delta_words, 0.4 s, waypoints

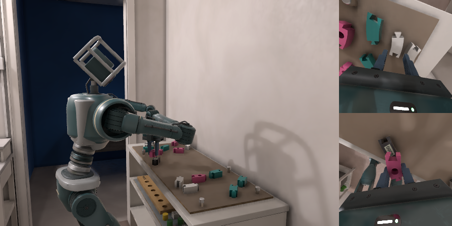R -88 428 1436, 1 100 -1, 89 -1 -46, 32. L -126 442 1799, 0 100 -1, -39 1 92, 44. Base. Camera 512, 0 14 99, 100 0 0

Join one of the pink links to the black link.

R left 11 down 2 away 19 cw 4 tipleft 1 close 10 L up 1 near 1 tipaway 0 B500500500
